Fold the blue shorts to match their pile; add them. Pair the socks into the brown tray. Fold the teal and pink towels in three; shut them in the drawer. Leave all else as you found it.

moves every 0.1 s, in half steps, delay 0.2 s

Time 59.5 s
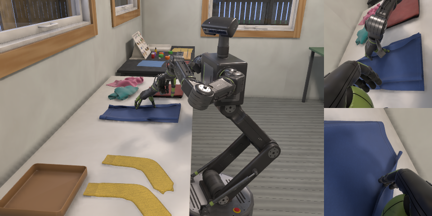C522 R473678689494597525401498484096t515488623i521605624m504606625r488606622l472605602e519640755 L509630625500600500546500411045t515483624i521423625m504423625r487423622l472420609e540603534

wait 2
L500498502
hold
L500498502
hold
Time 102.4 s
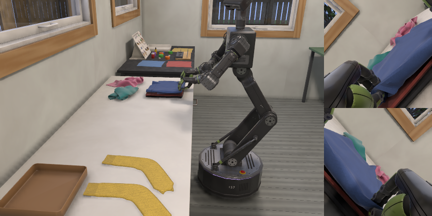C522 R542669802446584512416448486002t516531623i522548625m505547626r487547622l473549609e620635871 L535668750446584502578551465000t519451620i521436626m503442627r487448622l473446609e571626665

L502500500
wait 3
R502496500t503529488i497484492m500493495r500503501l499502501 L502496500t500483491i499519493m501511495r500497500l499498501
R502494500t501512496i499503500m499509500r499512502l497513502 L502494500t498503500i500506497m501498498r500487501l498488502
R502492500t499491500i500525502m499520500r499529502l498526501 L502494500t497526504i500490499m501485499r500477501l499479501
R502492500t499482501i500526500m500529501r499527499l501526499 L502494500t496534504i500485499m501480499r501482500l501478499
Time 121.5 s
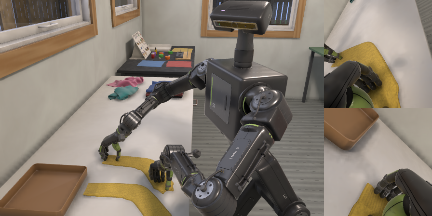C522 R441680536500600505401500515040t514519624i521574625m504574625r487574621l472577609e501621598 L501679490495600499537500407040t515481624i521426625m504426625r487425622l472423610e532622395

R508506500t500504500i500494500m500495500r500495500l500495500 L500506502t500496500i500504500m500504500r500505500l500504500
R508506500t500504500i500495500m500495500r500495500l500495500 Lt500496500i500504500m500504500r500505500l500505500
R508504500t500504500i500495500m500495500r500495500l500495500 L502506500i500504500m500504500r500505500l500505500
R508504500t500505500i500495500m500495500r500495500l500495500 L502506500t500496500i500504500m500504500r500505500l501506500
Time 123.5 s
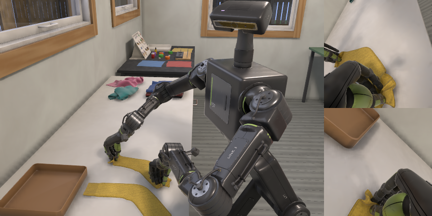C522 R444680535500600505401499515000t514537625i521551626m503551626r487547622l472549609e502621598 L499679492495600498537500407003t515458626i520433625m504447626r487453622l472451609e530623398

Lt505463480i500519494m501514494
L503504497t504470483
Lt504477486
Lt505480487
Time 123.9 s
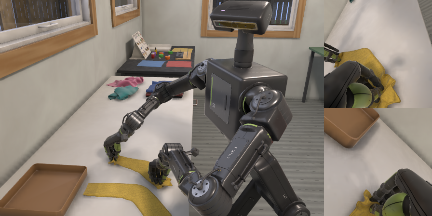C522 R444680535500600505401499515000t515538625i522552626m503547625r487546622l472549609e502621598 L499679492495600498537500407000t515441620i522438624m504456622r487448622l472446609e530623398

R504504501 Lm501502499
R503490497 L503490497
R503472493 L503472493500498500500t505481488
R501458485 L501458487
R500456482500498500500 L502456483
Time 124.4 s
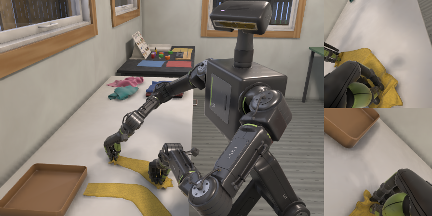C522 R444679535500600505401500515000t515539625i522552626m503547624r487546622l472549609e502621599 L499678492496600498537500407000t515439619i522437625m504457621r487448622l472446609e530622398

R499456478 L502458481
R499458478500498502500 L500460482500498500500
R499458478 L500460482t503488491i498514496m500500499
R499460480 L500460482t502496495i498509498m500498501
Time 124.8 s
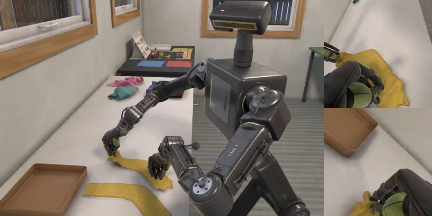C522 R443671532500600505401500514000t515539625i522552626m503547624r487546622l472549609e499619597 L499670489495600498538500408000t515439619i523437625m505457621r487448622l472446609e530618394

R499464476500500502500 L499464478500498500500t501504499i499504499m499496502
R497468470500498502500 L498470474t499511503i499499500m499493503
R499472467500498502500 L500474471500498500500t499512504i500498501
R499474467501498504500e480494474 L500474471500498500500
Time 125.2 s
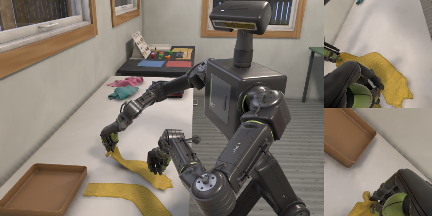C522 R442663527499600505401498513000t515539625i522552626m503547624r487546622l472549609e496618593 L499662485495600498539500408000t516442618i522437625m505458621r487448622l472446609e530613390

R499474467 L500474471
R497474470500498502500 L500476473500498500500t498510503i500501500m500497502r500501500l500502500
R499482478 L500484482t498508503i500507500
L500492492
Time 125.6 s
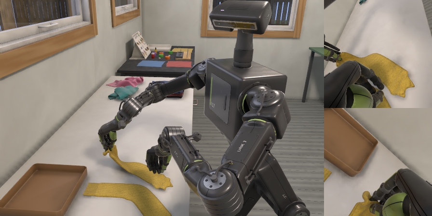C522 R442657520497600506401496512000t515539625i522552626m503547624r487546622l472549609e492618588 L498656478495600498541500409000t516451621i522435626m504452623r487448622l472446609e534608385

Lt498502501i499508500
Li499508500
Lt499500499i499507499
Lt500487494i499510496m500504498
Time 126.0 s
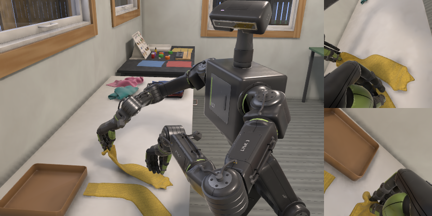C522 R441655517497600506401496511000t515539625i522552626m503547624r487546622l472549609e490618585 L498654476495600498541500409000t515458624i522442626m504450625r487449622l472448609e535606383

Lt502474487i499514493m501507496
R502500502 L502500502m501507496
Lt501486494i499508497m501504498
Lt500497498i499503498m500502499
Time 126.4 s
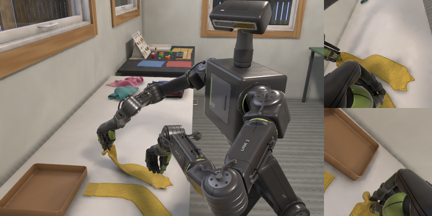C522 R441655517497600506401496511000t515539625i522552626m503547624r487546622l472549609e490618585 L498654476495600498541500409000t514454622i521448625m504450624r487449622l472448609e535606383

Lt499503501i499500500m499500500
Lt499503500
L503500503500498500500t499503500i500499500m500499500r500499500l500499500
L503504512500492500500t499511501i501491501m499490501r499490501l499491501
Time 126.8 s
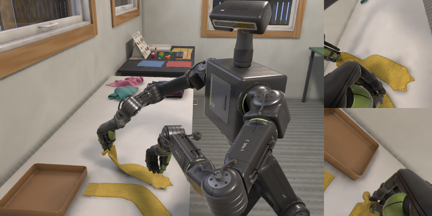C522 R441655517497600506401496511000t515539625i522552626m503547624r487546622l472549609e490618585 L498654476495600498541500409000t514455622i522447625m504450625r487449622l472448609e535606384

L500508518498490500500t499525502i501482501m499479501r499476501l498478502
L499510521498488500500t500530501i500474500m501474500r500473500l501475501
L499512523500488500500t501522500i499480499m501482499r501483499l501481499
L501512522500488500500m501487500r501490499l502491498
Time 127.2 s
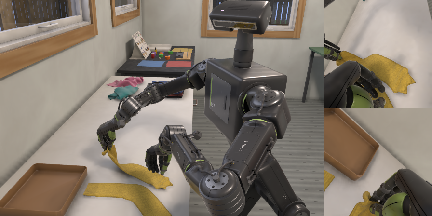C522 R441655517497600506401496511000t515539625i522552626m503547624r487546622l472549609e490618585 L498655478495600497545500411014t513467623i522437627m502439625r486438623l470437611e533608386

L501512520500488500500t501504500l501494498
L501510522500488502500m500497500
L501510522500488502500e486516522
L501510522500488500500t501499501
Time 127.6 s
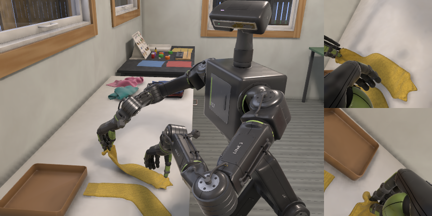C522 R441655517497600506401496511000t515539625i522552626m503547624r487546622l472549609e490618585 L497658483496600497553499416056t514489623i521418626m503418625r487418622l472418610e531613390

L499510521500488500500
L501510520500488502500
L501512520500488502500
L500514516500488500500
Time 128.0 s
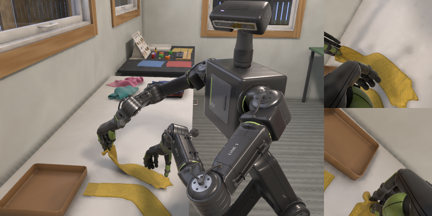C522 R441655517497600506401496511000t515539625i522552626m503547624r487546622l472549609e490618585 L497661488496600497561500421056t515489624i521417626m503418625r487417622l473415609e528617395

L499518515500490500500
L499518513498490500500
L499518513500490500500
L499518515500490500500
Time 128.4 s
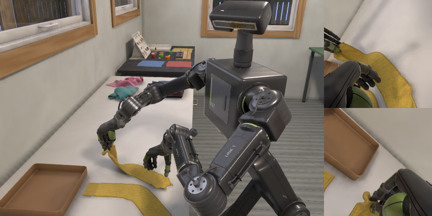C522 R441655517497600506401496511000t515539625i522552626m503547625r487546622l472549609e490618585 L496665492496600497568500427056t515489625i521417626m503418625r487417622l473415609e527622400

L499518513500490502500
L497518513500490502500
L498516511500492500500
L501508506500494500500
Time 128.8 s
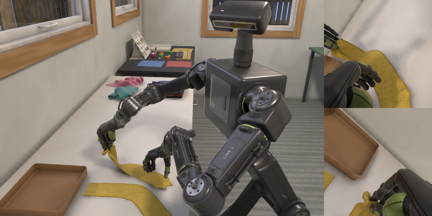C522 R441655517497600506401496511000t515539625i522552626m503547624r487546622l472549609e490618585 L495669495497600496574500432056t515488625i521417626m503418625r487417622l473415609e527626404

hold
hold
hold
hold
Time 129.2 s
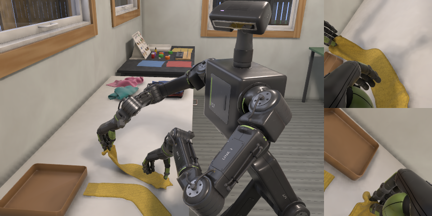C522 R441655517497600506401496511000t515539625i522552626m503547624r487546622l472549609e490618585 L495671496497600496577500436056t515488625i521417626m503418625r487417622l473415609e527629407

L502500500
L502504500
L502508500
L502510498500502500500
L502510498
L502510498
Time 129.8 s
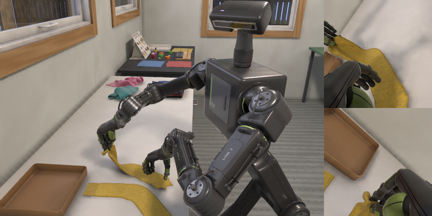C522 R441655517497600506401496511000t515539625i522552626m503547624r487546622l472549609e490618585 L495673496497600496576500436056t515488625i521417626m503418625r487417622l473415609e528629407

L502510500
L502510500
L502508500
L502508500
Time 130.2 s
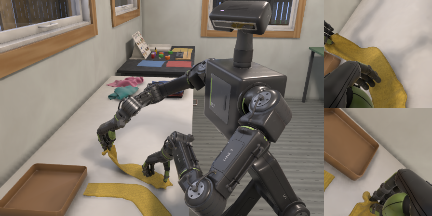C522 R441655517497600506401496511000t515539625i522552626m503547624r487546622l472549609e490618585 L495675496497600496576500435056t515488625i521417626m503418625r487417622l473415609e529630407

L502508498
L502508498
L502508500
L502508500
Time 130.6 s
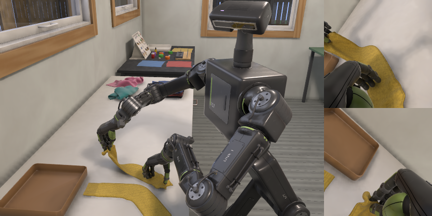C522 R441655517497600506401496511000t515539625i522552626m503547624r487546622l472549609e490618585 L495677496497600496576500435056t515488625i521417626m503418625r487417622l473415609e529631407

L502508500
L504510499e500498498
L504498499e500500500
Lm501500501
